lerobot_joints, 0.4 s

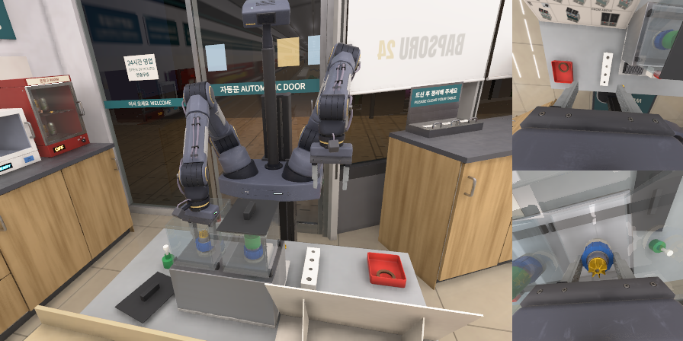R joints -22 54 -17 79 -7 52 23, 559 -103 935, 0 0 -100, -12 -99 0, 56. L joints -6 17 -8 94 -19 69 5, 456 276 1101, 0 -1 -100, -1 -100 1, 72. Torso joints 576. Base. Camera 1234 288 1460, -89 -27 -37, -26 96 -7
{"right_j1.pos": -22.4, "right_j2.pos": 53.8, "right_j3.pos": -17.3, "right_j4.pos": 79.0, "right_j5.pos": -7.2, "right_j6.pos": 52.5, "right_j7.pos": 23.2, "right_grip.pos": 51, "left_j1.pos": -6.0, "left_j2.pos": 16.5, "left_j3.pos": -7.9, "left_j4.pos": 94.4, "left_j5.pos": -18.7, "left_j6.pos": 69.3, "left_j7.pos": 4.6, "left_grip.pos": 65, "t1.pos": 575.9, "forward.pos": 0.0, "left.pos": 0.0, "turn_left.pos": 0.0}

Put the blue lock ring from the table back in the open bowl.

{"right_j1.pos": -29.2, "right_j2.pos": 56.4, "right_j3.pos": -29.3, "right_j4.pos": 79.0, "right_j5.pos": 5.6, "right_j6.pos": 52.2, "right_j7.pos": 66.3, "right_grip.pos": 38, "left_j1.pos": -6.0, "left_j2.pos": 16.5, "left_j3.pos": -7.9, "left_j4.pos": 94.4, "left_j5.pos": -18.7, "left_j6.pos": 69.3, "left_j7.pos": 4.6, "left_grip.pos": 65, "t1.pos": 575.8, "forward.pos": 0.1, "left.pos": 0.0, "turn_left.pos": 0.0}
